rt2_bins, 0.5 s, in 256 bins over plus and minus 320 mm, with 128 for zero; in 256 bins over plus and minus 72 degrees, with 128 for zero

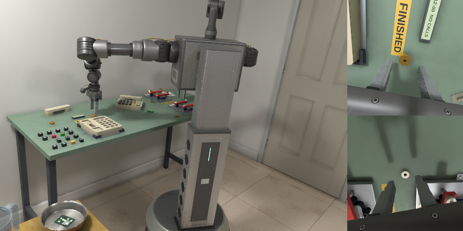R 598 -51 50, 0 0 -100, -74 -67 0, 38. L 290 602 54, 0 0 -100, 89 45 0, 46. Base. Camera -1465 615 692, 90 -27 -35, -25 -96 10

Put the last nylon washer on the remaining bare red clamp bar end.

0 128 127 116 128 128 128 168 128 128 128 128 128 128 149 128 128 128
